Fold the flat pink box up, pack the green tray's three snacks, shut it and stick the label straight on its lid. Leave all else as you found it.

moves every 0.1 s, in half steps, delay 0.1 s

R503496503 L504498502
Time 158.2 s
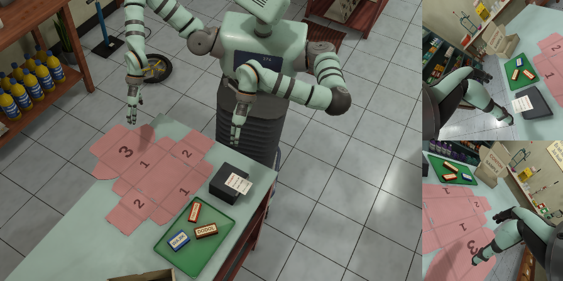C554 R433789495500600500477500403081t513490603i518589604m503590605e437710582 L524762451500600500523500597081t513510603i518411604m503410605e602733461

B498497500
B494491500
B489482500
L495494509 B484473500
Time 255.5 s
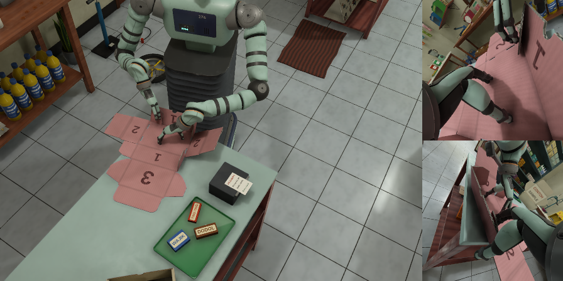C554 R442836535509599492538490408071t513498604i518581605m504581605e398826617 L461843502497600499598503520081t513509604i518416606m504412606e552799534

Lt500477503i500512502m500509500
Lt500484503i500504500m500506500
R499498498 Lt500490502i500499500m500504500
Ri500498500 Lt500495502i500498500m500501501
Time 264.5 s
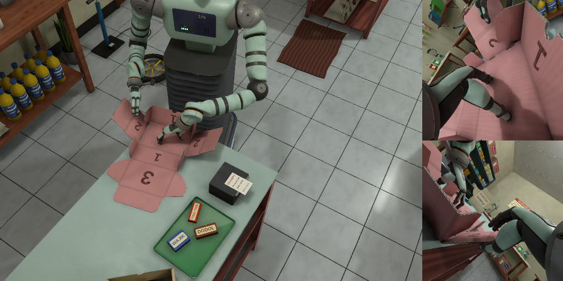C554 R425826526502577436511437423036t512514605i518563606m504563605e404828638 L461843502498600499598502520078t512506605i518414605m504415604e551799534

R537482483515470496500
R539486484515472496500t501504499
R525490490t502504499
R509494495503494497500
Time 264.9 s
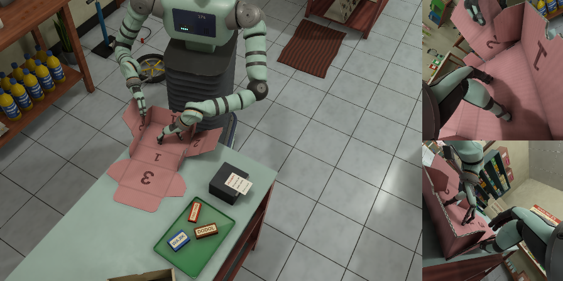C554 R433824523516583447526444421036t510514605i518563606m504563605e392824628 L461843502498600499598502520078t512506605i518414605m504415604e551799534

R503496497500498497500t504505499
R497498503499502498500t505506499
R473500517499514498500
R450500533499524498500t505505499
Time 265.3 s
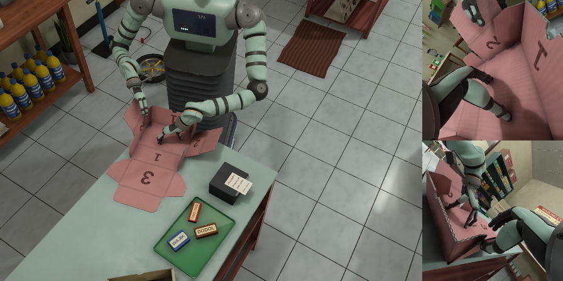C554 R432824524517583446525444421035t511516604i518563606m504563605e393824631 L461843502498600499598502520079t512506605i518414605m504415604e551799534

R460494546507518502500
R487484547517506505500
R511468527524494504500t501500501
R527458504525488505500t498497501
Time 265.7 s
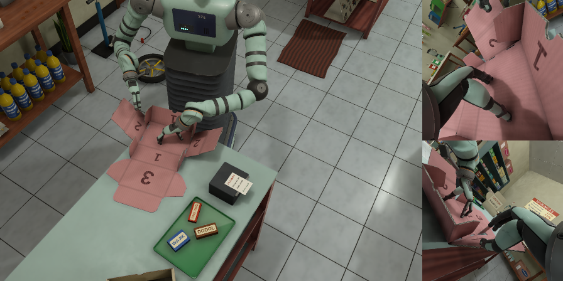C554 R426821533511587452519451415031t515520603i518563606m504563605e390822634 L461843502498600499598502520078t512506605i518414605m503415604e551799534

R519470495517490505500t497496501
R507488497
hold
hold
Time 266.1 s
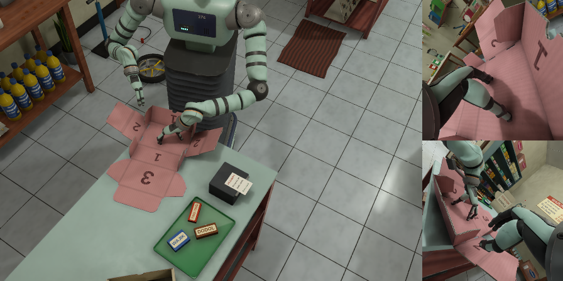C554 R429817533511591461525460412034t513516605i518563606m504563605e387821627 L461843502498600499598502520078t512506605i518414605m504415604e551799534

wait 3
R502498499
hold
R502498499
hold
hold
R525502495496494498500 L504516502
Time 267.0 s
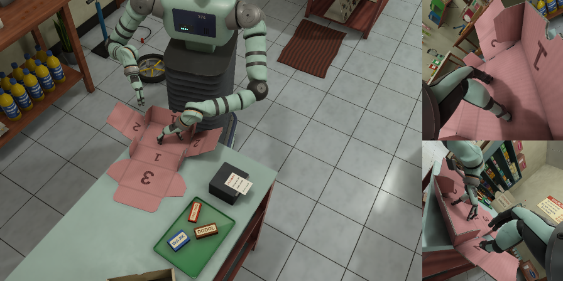C554 R429817533511591461525459412035t513516605i518563606m504563605e387821627 L461843502498600499598502520078t512506605i518414605m504415604e551799534

R549506491489490496500 L504514502
R559506491487488497500 L506512495
R558506492489488496500 L506512488
R558506492489488496500 L506514485
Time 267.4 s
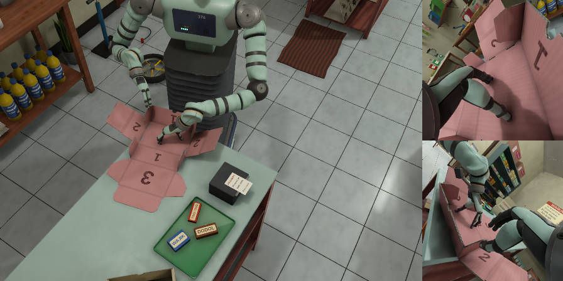C554 R439818531516588456530453417035t513516605i518563606m504563605e393824626 L461843501498600499598502520079t513506605i518414605m505415605e551798534

R554512490489488496500 L507514484
R528544487 L507512484
R507570487499498498500 L506512482
R498550491 L506514482
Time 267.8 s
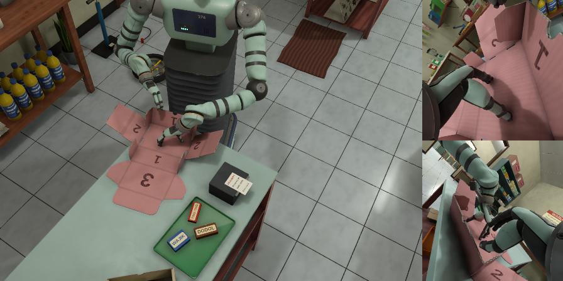C554 R448825529521585452534447422034t513517604i518563606m504563605e397827628 L462843498498600500598502520079t513506605i518414605m505415605e550797533

R498514494 L507514484
R495492484t500498500 L507516489
R490482472 L505518493
R488480463t500499500
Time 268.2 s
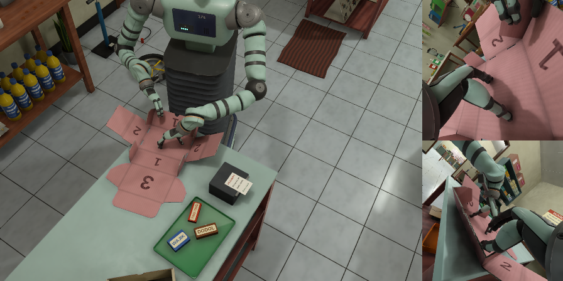C554 R447828526521585451534447422034t512516604i518563606m504563605e396826625 L462843495498600500598502520079t513506605i518414605m506415605e549797533

R488478463500498500500t500503500i500496500m500498501
R491456476503488503500i500497499m500499500
R493440485503478507500t501515497i500490498m500496499 L506518498
R486460470507474512500t500501500i500499500m500499500e437442432
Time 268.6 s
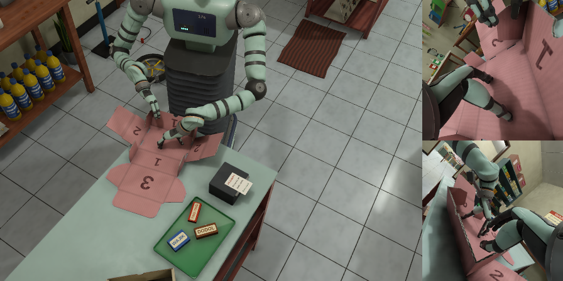C554 R445820520523586454540449424030t513518604i518560605m504562605e387819613 L462843495498600500598502520079t513506605i518414605m506415604e549797533

R477488452509474518500t501510498i500493499m500496499e445436426
R472498443511474520500t500496501i500503501m500499501e455430426
R471500441512474521500e468432428
R471500441510474522500
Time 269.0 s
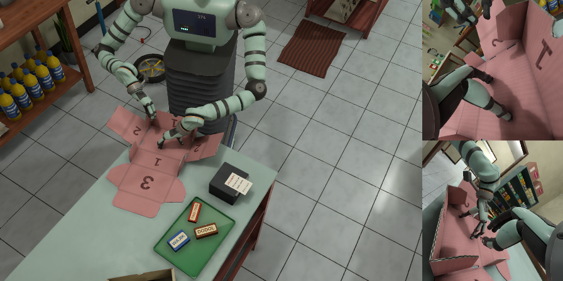C554 R438818508518592466563463432023t513523604i518557605m504559605e378805597 L462843495498600499598502520079t513506605i518414605m506415604e549797533

R471502441510474522500
R472502443512474521500
R473500442512476521500
R473500442510476522500
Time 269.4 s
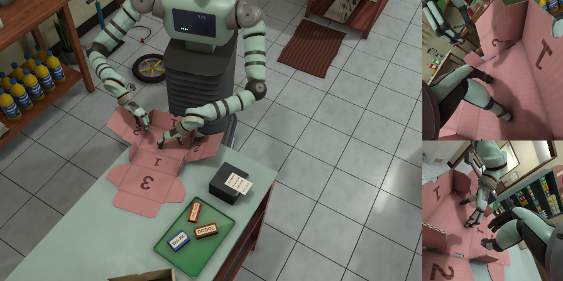C554 R432819497509597475579478443026t513520604i518559605m504559606e378793582 L462843495498600499598502520079t513506605i518414605m506415604e549797533

R473502442509474521500
R472502443511474520500
R476502448511478520500
R486500467506488513500
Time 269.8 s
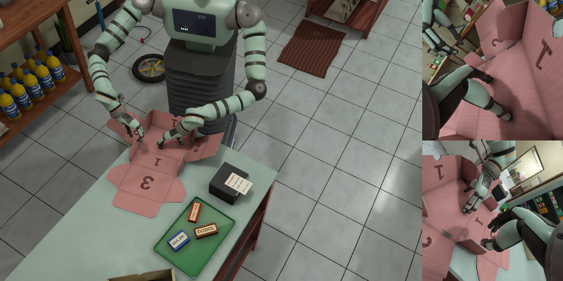C554 R426819485498599484591495459026t513520604i518559605m504559606e388783567 L462843495498600499598502520079t513506605i518414605m506415604e549797533

R496498488502496506500
hold
R498500501
R498504501
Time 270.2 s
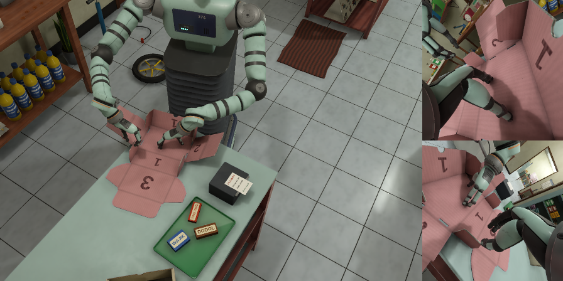C554 R424819483494599486593500462026t513520604i518559605m504559606e389782565 L462843495498600499598502520079t513506605i518414605m506415604e549797533

R497514505498502501500
R493526511
R493534508500502500500
R497538503
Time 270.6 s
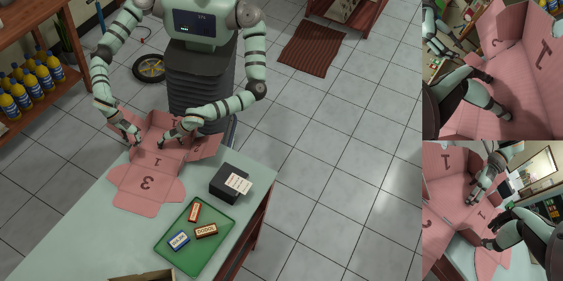C554 R423824484494599485592500461026t513520604i518559605m504559606e388785568 L462843495498600500598502520079t513506605i518414605m506415604e549797533

R502536499
R502532499t500502500i500497500m500497500
R502520499t500504500i500495500m500494500
R502510499t500504500i500495500
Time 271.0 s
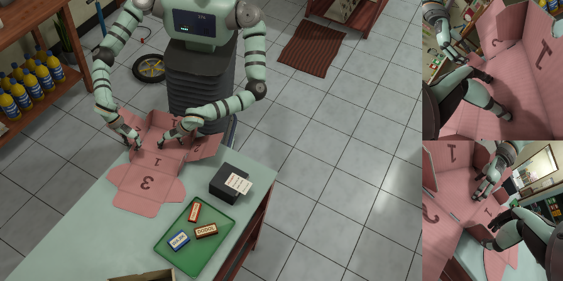C554 R423831484494599485592500461024t513521604i518557605m504558606e390788568 L462843495498600500598502520079t513506605i518414605m506415604e549797533

Rt500504500i500495500m500494500
Rt500503500i500495500m500494500
R500498500t500503500i500494500m500494500
Rt500503501i500494500m500494500
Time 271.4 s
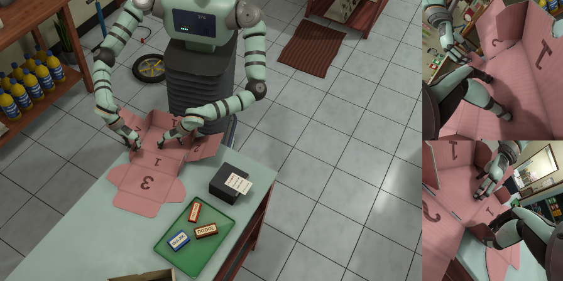C554 R423832484494599485592500461013t513525604i518551606m504550606e390788568 L462843495498600500598502520079t513506605i518414605m506415604e549797533

Rt500504500i500494499m500494499
Rt500505500i500494500m500494500
Rt500506500i500495500m500496500
Rm500499500
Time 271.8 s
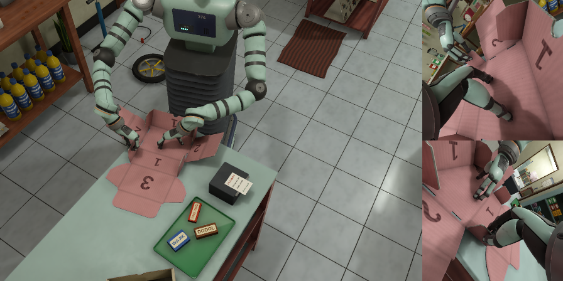C554 R423832484494599485592500461002t513529605i518545606m504544606e390788568 L462843495498600500598502520079t513506605i518414605m506415604e549797533

Rt500504498i500497498m500498498
R502500499498500501500t500508497i499496498m500497498
R506496508488500504500t501511495i499494496m500495497
R512490518479500509500i499494497m500496498
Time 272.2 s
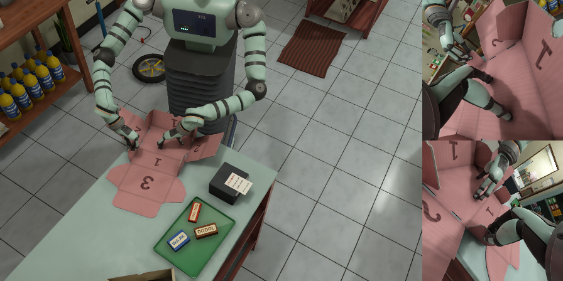C554 R423832485492598481592500461000t513531604i517543605m504544605e388790570 L462843495498600500598502520079t513506605i518414605m506415604e549797533

R515488524473500511500i500493498m500495498
R514492527473500511500i500494498
R513494528479500509500t502510497
R513496528487500506500
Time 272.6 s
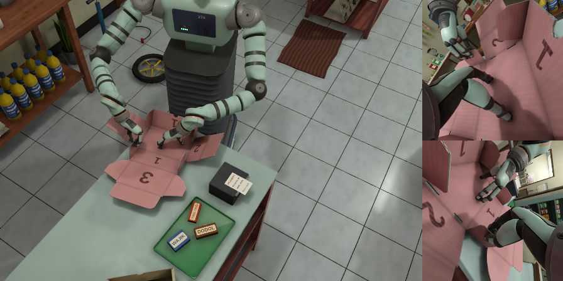C554 R425830489485592465592500461000t512531604i518542605m503543605e382794579 L462843495498600500598502520080t513507604i518414605m506415604e550797533

R513496528491500502500
R511498527496500501500
R511500527
R511504527
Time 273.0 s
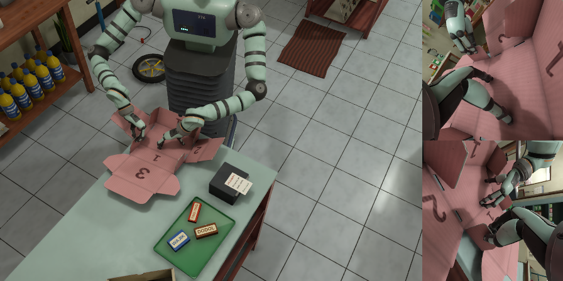C554 R427830495483590459592500461000t512531604i518542605m503542605e379796584 L462843495497600499598503519081t512511603i518414605m506411604e550797533

R510508525
R510512522 Lt501494502i499500500m497503501
R510516522 Lt502490503i500503501m497505502
R509516521t504511496 Lt502485504i500506502m498506502
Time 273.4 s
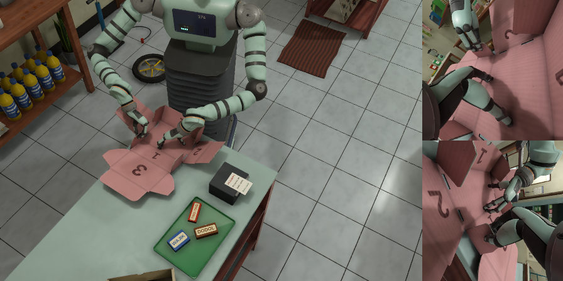C554 R429832500483590459592500460000t511531604i518543605m503542605e378798587 L462843495497600499598503519081t511512602i518414605m506410604e550797533

R506512513 Lt502481505i500508502m498507502
Lt502485504i499506502
R503504503 Lt502491503i499503501m498505502
Lt502494502i499500500m498503502
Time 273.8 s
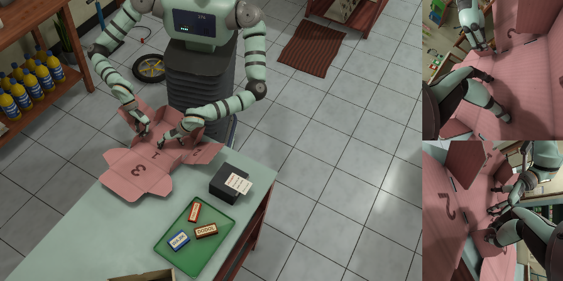C554 R430833502483590459592500460000t511531604i518543605m503542605e378799588 L462843495498600500598502519080t511507604i518418606m506412604e549797533

Rt505514495i499491496 Lt502497501i500498499m498502501
R501502502t506522491i498486494m501494497 L504510499t502497501i500498499
R502500499500498500500t507526488i498483492m501492496 L504504499t502498501i500498499
R500500490500490500500i497483491m501492495 L503504495500498497500t502498501i500497499
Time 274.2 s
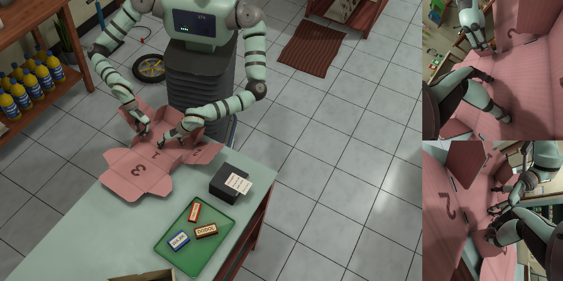C554 R430833502483590459592499461000t513532604i519543605m504541605e378799588 L462843495498600500598502519081t511508604i518418606m506412604e550797533

R501500482503484500500i497482491 L502504493497498497500t502499501m498501501
R501500476503480500500 L503502495i500496499
R500498474500480500500i498483491 L502502496
R500496474497480500500 L499502496499498498500t501499500
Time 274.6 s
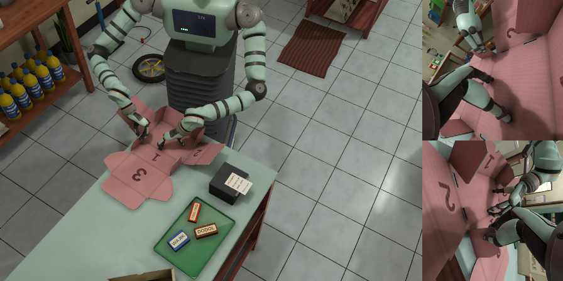C554 R430834497489590458597500474000t514532604i517542605m507541605e379796584 L462843493499600498598501520081t513508604i518415606m504413605e549796533

R500496474499480498500 L500502497497498497500
R498496476500480500500 L502502499
R501496479500482500500t502520491i499487494 L502502499499500498500
R501496486500490500500t501507498i500496498m499498499 L501496502
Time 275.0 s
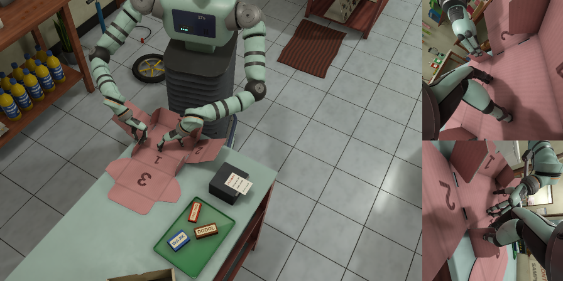C554 R429834491495590457599500488000t515532604i517542605m507541605e383794578 L462843492499600496598501521081t513507604i518414605m503413605e549796532

R502494496t500499500i500501500m500501500 L502492506
R500492503t500498500 L502492506
R500492503t500498500i500501500m501502500 Lt500501500i500499500
R498492494509506498500t500498500i500502500m501502500
